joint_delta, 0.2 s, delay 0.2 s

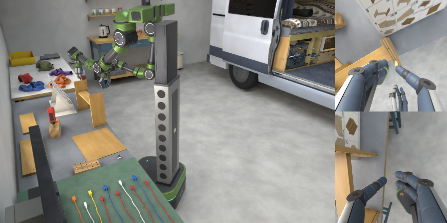R joints 0 -1 106 40 -70 115, 552 -143 211, 27 8 -96, -49 -85 -21, 17, tips 0 -18 145, 12 17 147, -12 17 146. L joints -17 44 62 31 -81 129, 704 -34 323, -1 0 -100, 34 -94 0, 17, tips 0 18 145, 12 -16 146, -12 -16 147. Torso joints 750. Base. Camera -811 1781 1045, 33 -84 -43, -93 -36 -1

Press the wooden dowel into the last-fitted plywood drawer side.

R500502498500500500501t500499501i500500500m500499500 L504493487503515485501t500500500i500500500m500500500 B500500500
